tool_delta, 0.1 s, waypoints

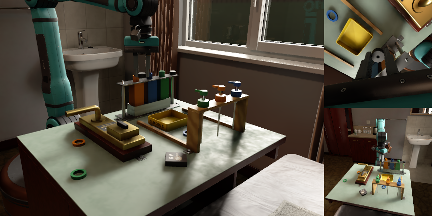R -66 201 942, 0 100 0, -100 0 -8, 25. Camera 386, 0 33 95, 100 -1 0

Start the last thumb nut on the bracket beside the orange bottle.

R456547510500500481475
